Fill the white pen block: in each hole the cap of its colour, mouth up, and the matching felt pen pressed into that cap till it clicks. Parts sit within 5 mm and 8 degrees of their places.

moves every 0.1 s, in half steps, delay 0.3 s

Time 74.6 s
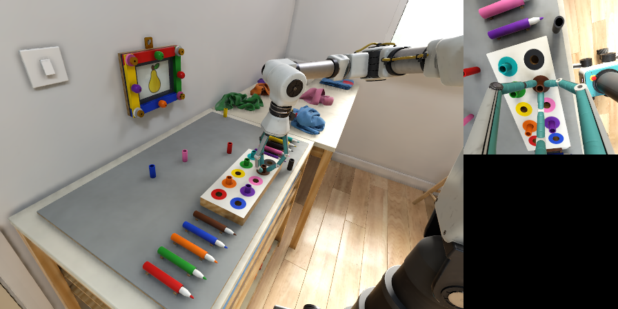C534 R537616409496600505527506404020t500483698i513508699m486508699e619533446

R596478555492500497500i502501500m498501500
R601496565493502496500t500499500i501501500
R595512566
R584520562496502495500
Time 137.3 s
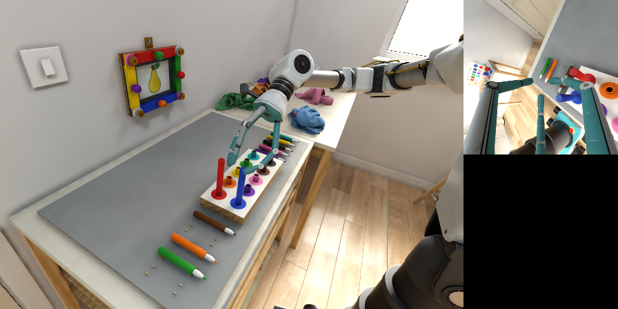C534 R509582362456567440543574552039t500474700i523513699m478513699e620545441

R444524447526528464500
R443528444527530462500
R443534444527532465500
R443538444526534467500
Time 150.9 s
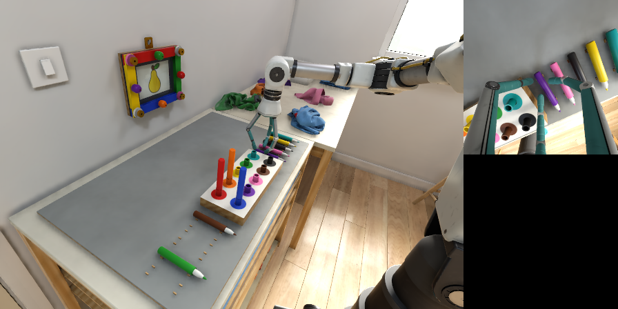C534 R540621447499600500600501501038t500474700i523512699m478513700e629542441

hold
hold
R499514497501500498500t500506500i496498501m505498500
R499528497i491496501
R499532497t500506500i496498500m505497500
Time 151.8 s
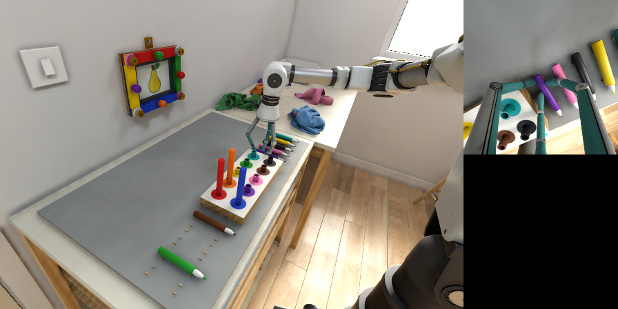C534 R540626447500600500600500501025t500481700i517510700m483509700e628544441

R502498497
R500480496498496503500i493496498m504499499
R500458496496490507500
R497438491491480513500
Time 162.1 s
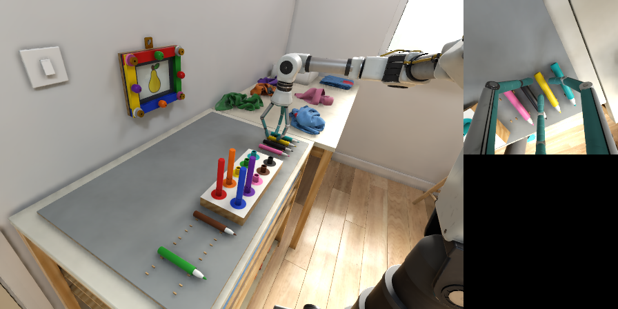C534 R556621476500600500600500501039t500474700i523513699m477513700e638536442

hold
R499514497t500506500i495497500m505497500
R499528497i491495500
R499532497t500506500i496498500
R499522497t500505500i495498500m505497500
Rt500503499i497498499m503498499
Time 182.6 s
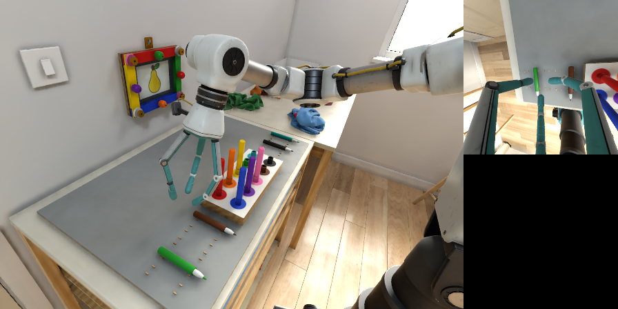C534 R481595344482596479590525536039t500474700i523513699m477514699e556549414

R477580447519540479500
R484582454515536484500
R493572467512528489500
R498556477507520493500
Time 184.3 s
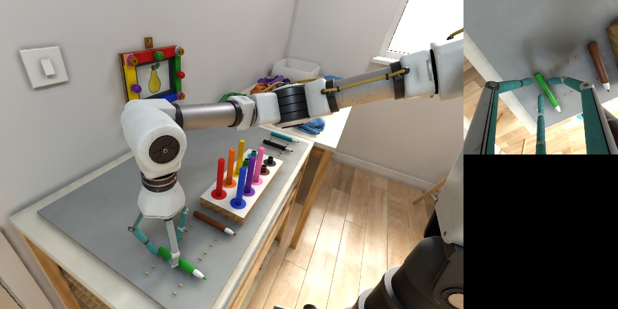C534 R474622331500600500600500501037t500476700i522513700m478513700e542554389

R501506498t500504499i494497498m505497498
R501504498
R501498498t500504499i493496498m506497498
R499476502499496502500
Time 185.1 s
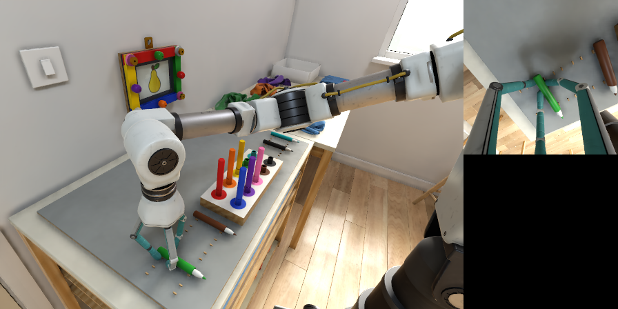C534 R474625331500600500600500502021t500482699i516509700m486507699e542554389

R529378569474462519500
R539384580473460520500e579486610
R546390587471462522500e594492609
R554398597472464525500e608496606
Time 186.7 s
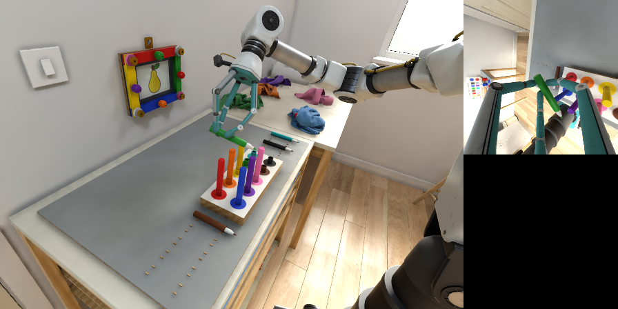C534 R502568384466572439562566543021t500483699i516509700m486507699e610550439

R551504571481486547500m504499499
R549512565483488548500
R546518558485490550500
R543524552488492552500
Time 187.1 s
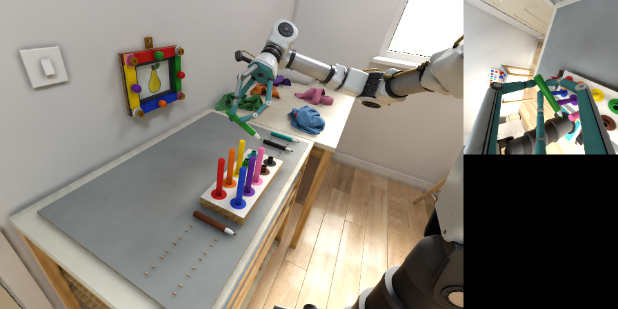C534 R511564397456553427540584537021t500483699i516509700m486507699e628554436

R539528547490492553500
R534534543492494552500
R531538537495494552500
R529546533498496551500
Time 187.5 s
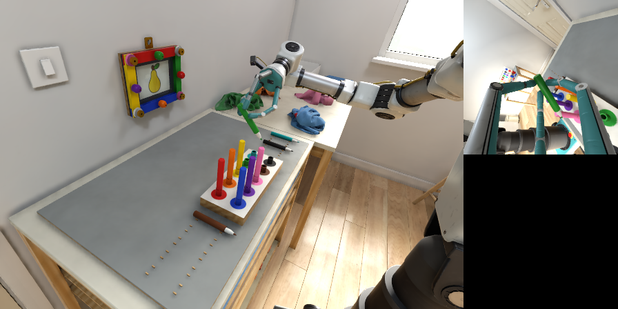C534 R517566407448533421514594531021t500483699i516509700m486507699e636561430

R526550529500496552500
R523558524503496550500
R519560522504496545500
R515556514505496537500
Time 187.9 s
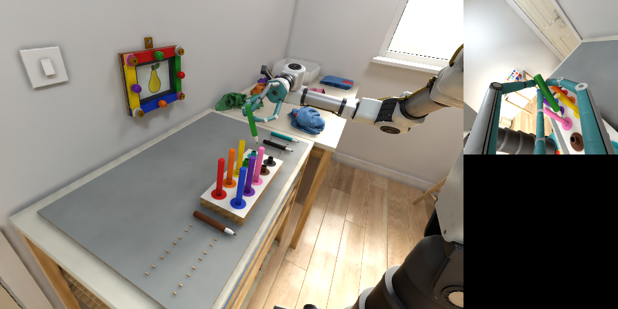C534 R522571413444515419485595528021t500483699i516509700m486507699e637571422

R512548510504498524500
R507536504503498514500
R504526500
R501518498
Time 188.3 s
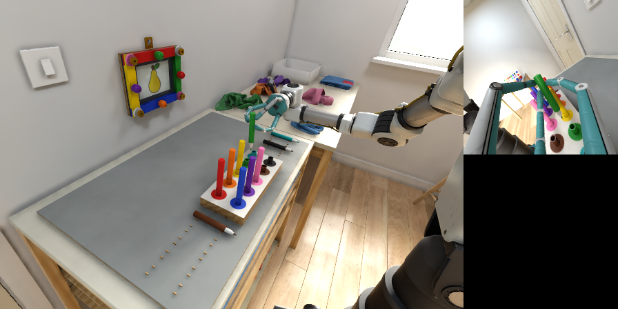C534 R525580417443503418462588529021t500483699i516509700m486507699e634577417

R499514497
hold
hold
hold
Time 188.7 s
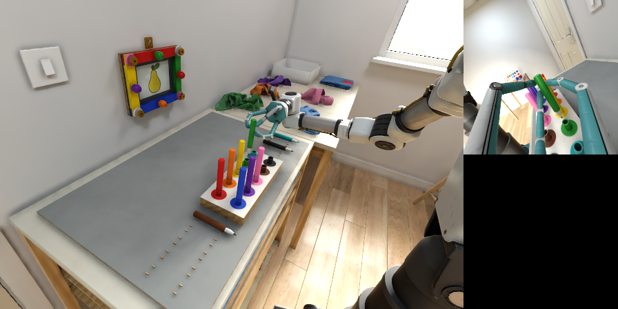C534 R525585418444501417459586529021t500483699i516509700m486507699e632578416

hold
R501508498
R501518498499500502500
R499528497
R499534497
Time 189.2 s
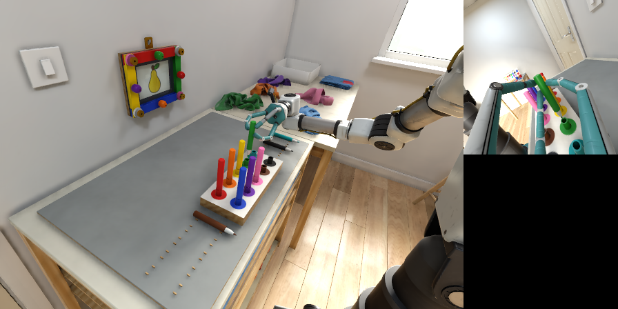C534 R525586418444501417459586529021t500483699i516509700m486507699e632578416

R499540497
R502542497
R502536497
R502524497
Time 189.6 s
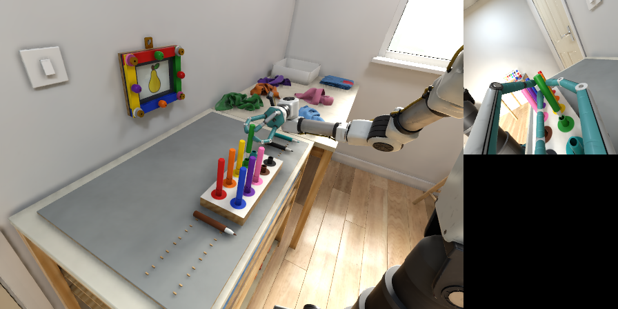C534 R525590418444500417458586529021t500483699i516509700m486507699e630579415

R499512497
hold
hold
Ri493497498m504501499
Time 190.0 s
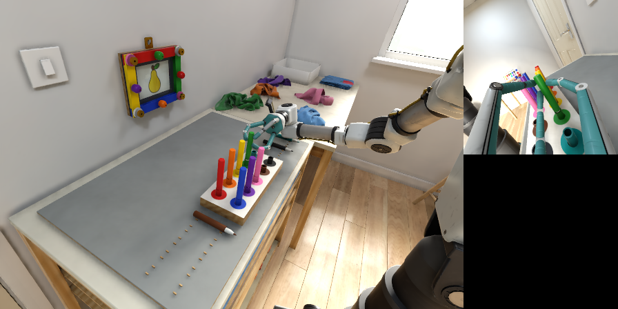C534 R525596418444500417458586529021t500483699i516509700m486507699e629580415

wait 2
R503498499t500501500i496499499m502501500
Rt500499500i499500500m499500500
R504498500i501501500
Rt500498500i501501500m498501500
R503496502t500498500i502501500m498502500
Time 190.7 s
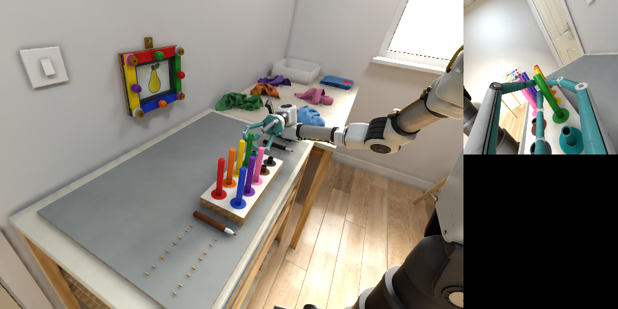C534 R525597418444500417458586529021t500483699i517508700m486506699e629580415

R503496502t500497500i502501500m497502500
Rt500494500i505503499m494505500
Rm494505501
Ri503503500
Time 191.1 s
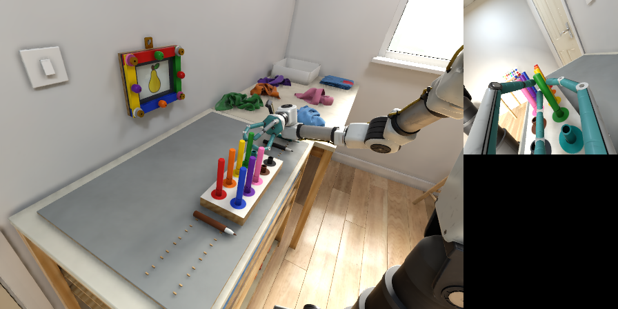C534 R525597418444500417458586529025t500480699i518509700m484507699e629580415

hold
Ri500501500m499501500
Rt500499501
R504486498498502499500
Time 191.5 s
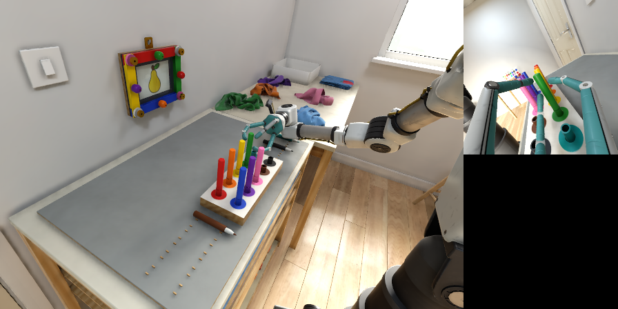C534 R526597419444500417458586529038t500475699i523513699m478512699e629580415

R511464502498502496500
R512442500494504487500
R508428495491508477500
R499428483486510467500
R489434474485512461500
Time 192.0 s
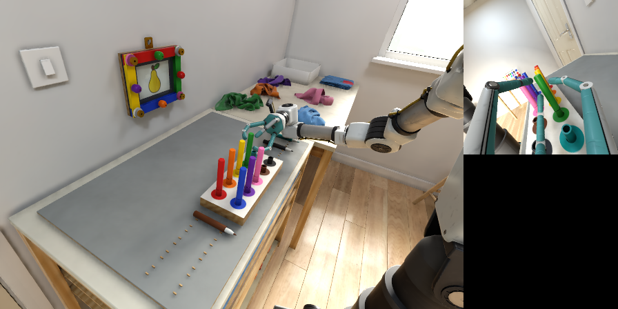C534 R526594419443500418459587528039t500474700i523513699m477512699e631579416

R480444465482512458500
R473456461484512454500
R466462457486512452500
R464468453488512452500
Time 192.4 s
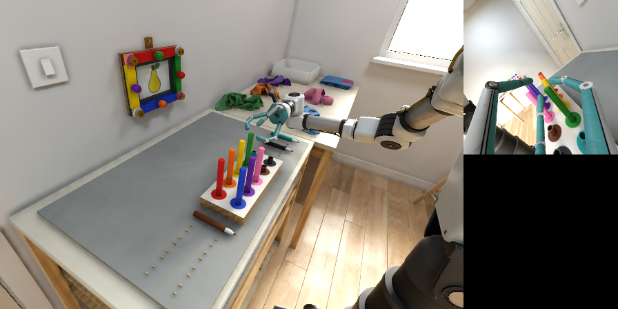C534 R526584417439505421477594524039t500474700i523513699m477512699e639575417

R459474450488510452500
R455478447491510451500
R452482445494508451500
R450484444497508450500
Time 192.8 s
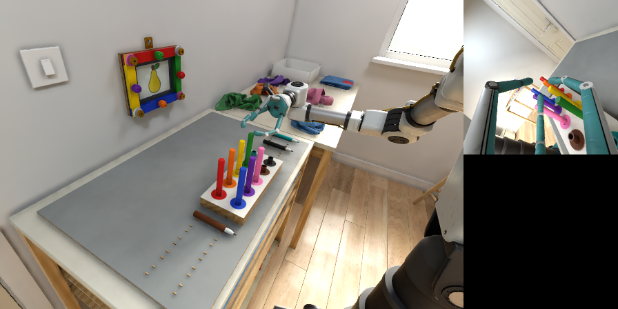C534 R520579411437516424504598517039t500474700i523513699m477512699e643570421

R449488443499506450500
R448490440502506449500
R446494439505506448500
R445498438507506449500
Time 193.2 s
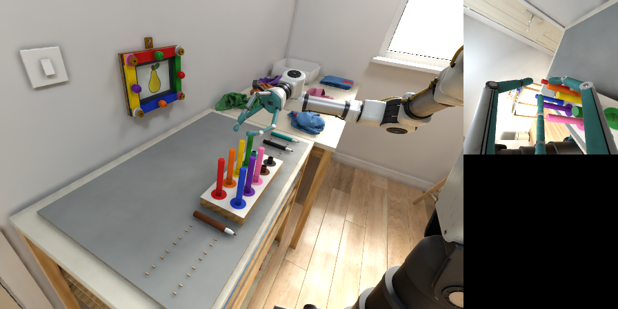C534 R513577403440530426531594513039t500474700i523513699m477512699e639564427

R443500437511504450500
R443504437515504450500
R443506437519504453500
R446510436520504454500
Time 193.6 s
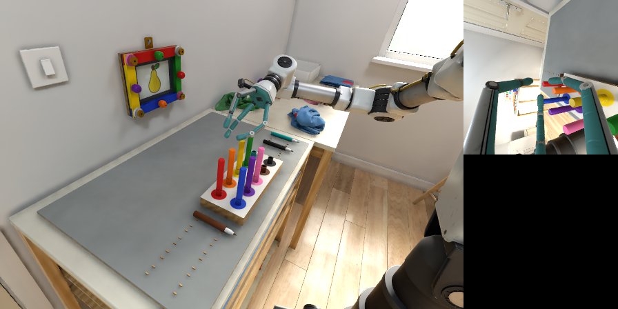C534 R504578393449547428556581514039t500474700i523513699m477512699e626559433

R448514437525504454500
R450518437527504455500
R452520438532506459500
R456522438533508460500
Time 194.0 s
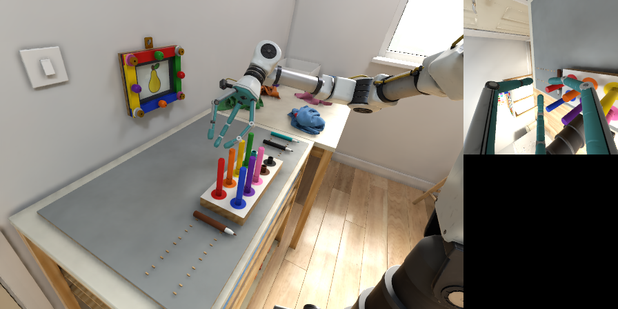C534 R496581384463565434576562519039t500474700i523513699m477512699e607555436

R460524441536508463500
R465528444539510466500
R468532446540510468500
R474536448542512472500
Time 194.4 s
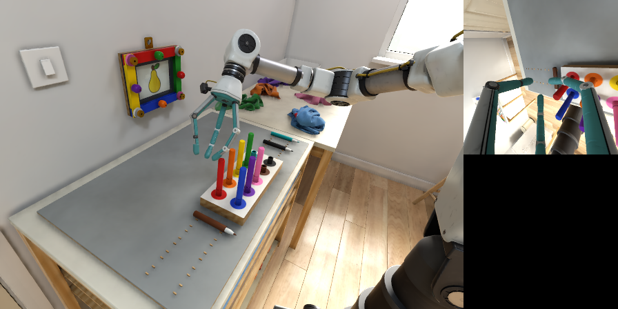C534 R490586375479582447588539525039t500474700i523513699m477512699e586550433

R479538448543514473500
R484542451544516476500
R489544455545516479500
R494550458544518481500
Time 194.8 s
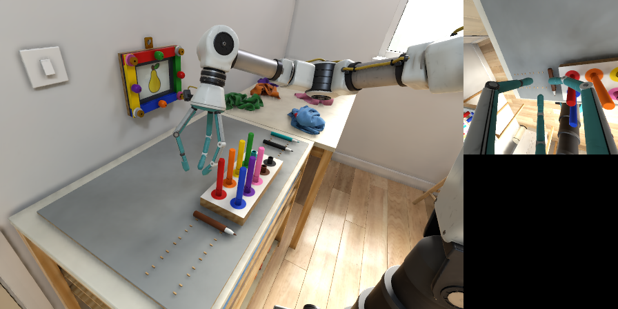C534 R486593368492594467595517526039t500474700i523513699m477512699e568545427

R501554462544520483500
R508560465545522486500e435490441
R515564469544522488500e443490444
R522570474540522490500e452492450
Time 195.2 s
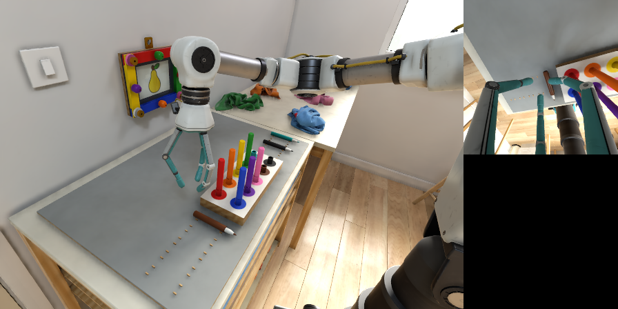C534 R484601363502600490598500519039t500474700i523513699m477512699e555542417

R525566480533518493500e463490462
R525556487525514495500e476490475
R519542493516508498500
R512532496
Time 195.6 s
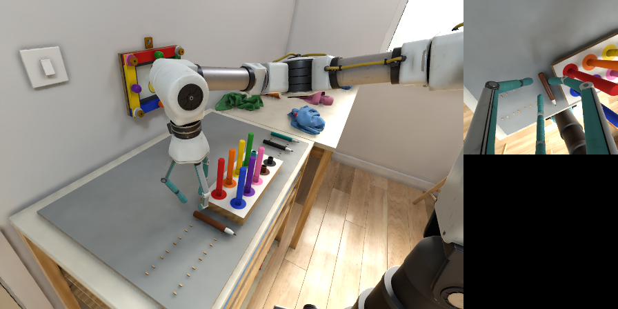C534 R487611360509599513599490506039t500474700i523513699m477512699e546540409

R507522497
R502516497
R501512498
hold
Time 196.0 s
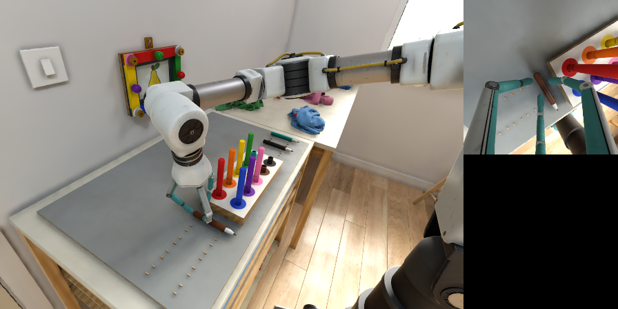C534 R490619359511597521599488500039t500474700i523513699m477512699e545540407

R501502498
hold
hold
R501520498t500506500i496497500m505498500
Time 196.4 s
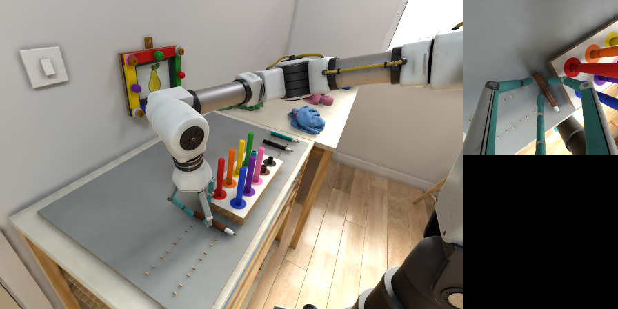C534 R490621359511597521599488500039t500474700i523513699m477512699e545541407

R501540498501502498500i491495500m509496500
R501542498t500506499m504498500
R499528497t500506500i496498500m504497500
Rt500503499i498499499m503498499
Rt500504499i496497498m505496498
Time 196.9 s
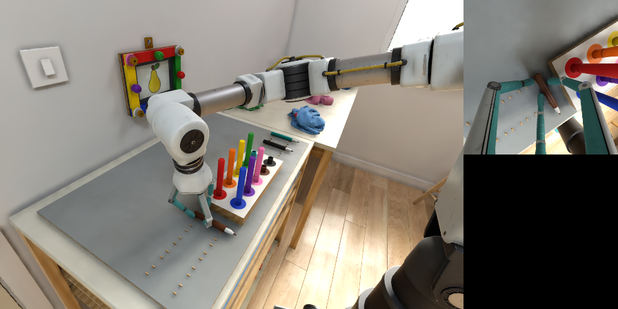C534 R490624360512597521599488500027t500479700i517510699m483510699e545543405

Ri495496498
hold
Rm503498500
hold
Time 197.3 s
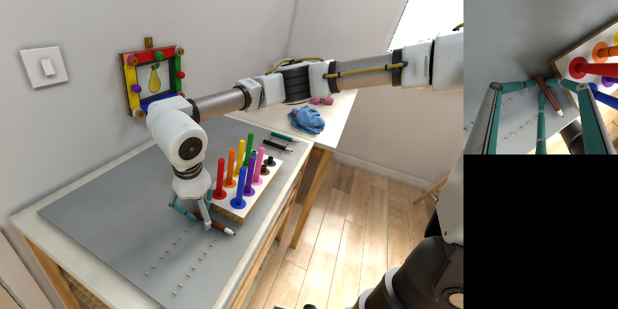C534 R490626359512597521599488499023t500483698i516510699m486509698e545543405

hold
R504484491498498499500
R505458482497494501500
R507422474490484505500
R511392469485476509500
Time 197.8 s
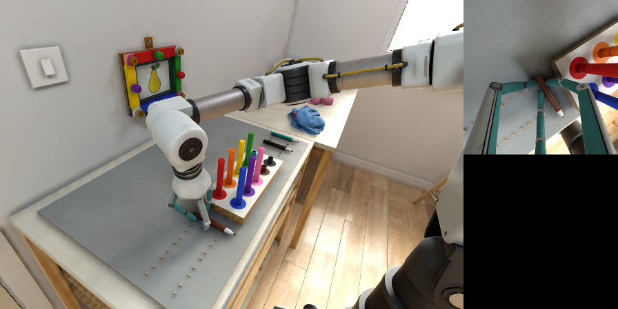C534 R490626359512597521599488499020t500483698i516510699m487506698e545543405

R517386478478468512500
R523394486474464514500
R527406499471462515500
R530416505470462516500
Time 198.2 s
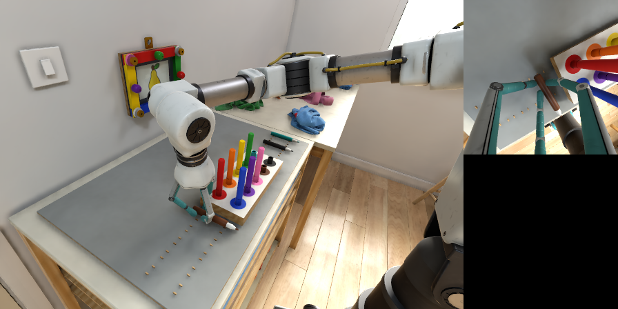C534 R491612355506599515599493511019t500484698i516509699m487506698e546538410

R530422512469462518500
R532428516469462518500
R535434523468464520500
R538438527468466520500
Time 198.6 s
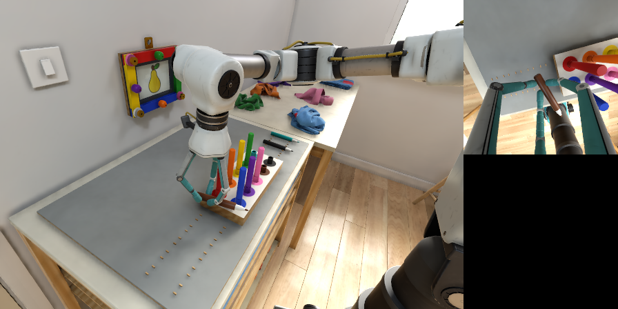C534 R494598355495600499595505532019t500484698i516509699m487506698e556534422

R538442529467466522500
R540446533467468522500
R541450536466468523500
R543452540466470523500
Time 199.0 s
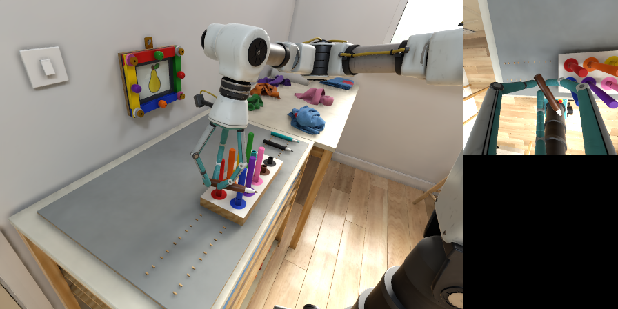C534 R499588358486597480585522547019t500484698i516509699m487506698e572534433

R543456544465472525500
R545458548467472526500
R547462549465474528500
R548464550465474528500
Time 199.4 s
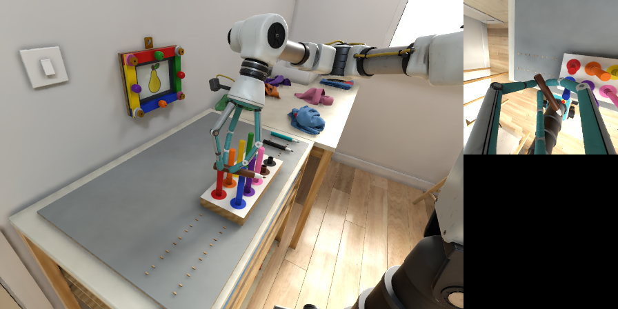C534 R506580363479589459572542555019t500484698i516509699m487506698e592535441

R547470552467478529500
R546472554469480530500
R546478554470482531500
R545480553470482531500
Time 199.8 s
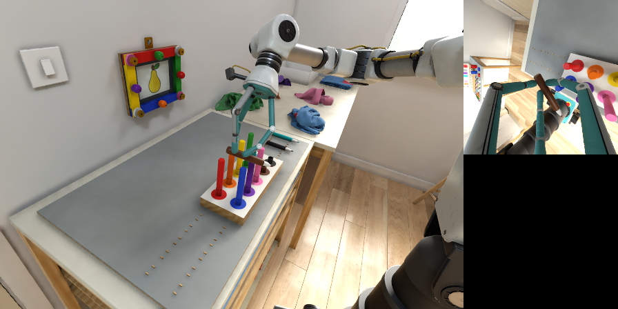C534 R513573370474576440557562554019t500484698i516509699m487506698e613537444

R545484553472484532500
R543486554471484534500
R545492555473486535500
R545496555474488536500
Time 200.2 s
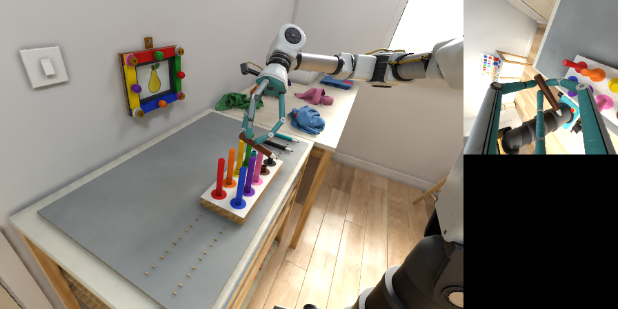C534 R520569378469560426540579547019t500484698i516509699m487506698e629537443

R544500557478490538500
R544504557478490541500
R543508559479490544500
R542514560482490546500
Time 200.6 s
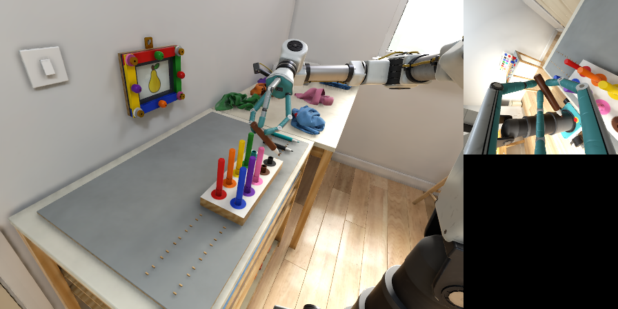C534 R526567387465542416521591537019t500484698i516509699m487506698e641537441

R542522560484492547500
R538528558487492549500
R536538554489494550500
R530546553493494551500
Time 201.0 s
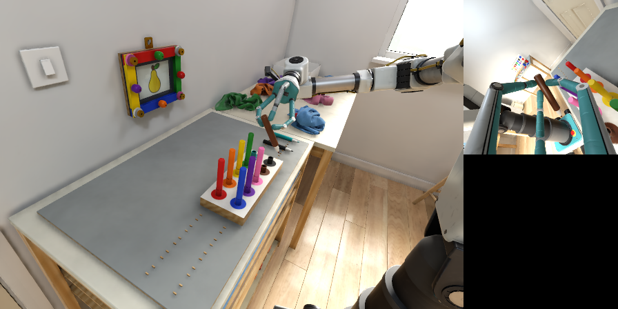C534 R533568396461523411496596527019t500484698i516509699m487506698e647539438

R526558548495494549500
R519562544498496544500e468564479
R513560532500496533500
R507548522502498523500
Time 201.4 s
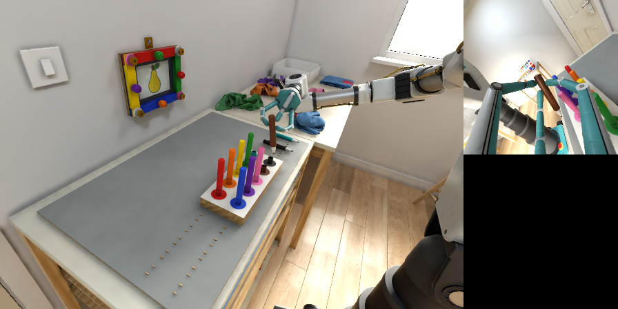C534 R538574406460508409469593521019t500484698i516509699m487506698e647548435

R503536509
R501526503
R501520498
R499514497502500501500
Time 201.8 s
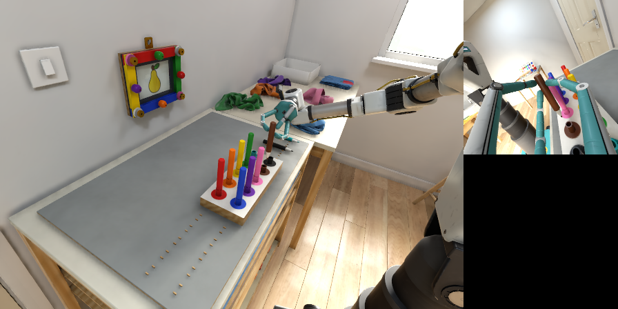C534 R539582411460501408455587521019t500484698i516509699m487506698e643555432

hold
hold
hold
hold
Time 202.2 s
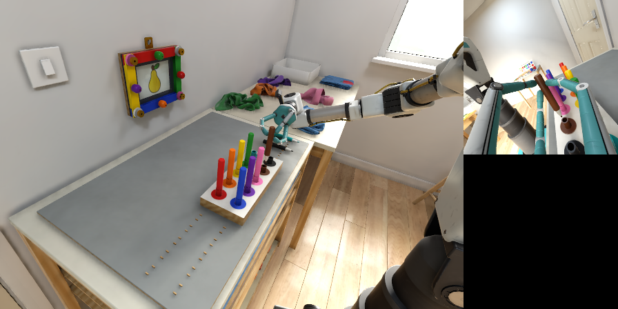C534 R539586411460501408454586521019t500484698i516509699m487506698e641557432

R499508497499500502500
R498518499
R498530499
R498534499499500502500
R499538497
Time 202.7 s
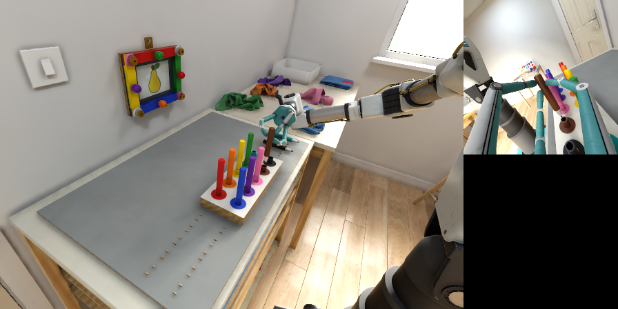C534 R539587411460501408454586521019t500484698i516509699m487506698e641558431

R500542496
R500536496
R502526497
hold
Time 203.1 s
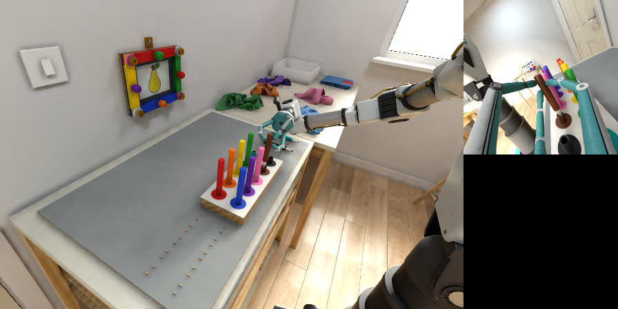C534 R539593411460500408453586520019t500484698i516509699m487506698e638561430

hold
hold
hold
Rt500501500i496498499m501501500
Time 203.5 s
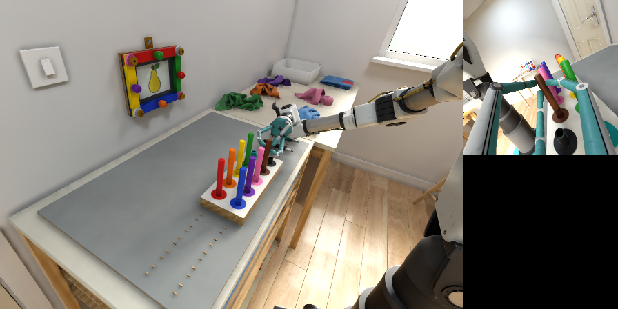C534 R539597411460500408453586520019t500484698i516509699m487505698e636563429

R501498498t500496501i500501500m497504501
R502498501t500492501i504503500m492507501
R503498502t500491501i506504500m491507501
R503498502m493505500
R504498505501500498500m497502500
R506496513502504494500
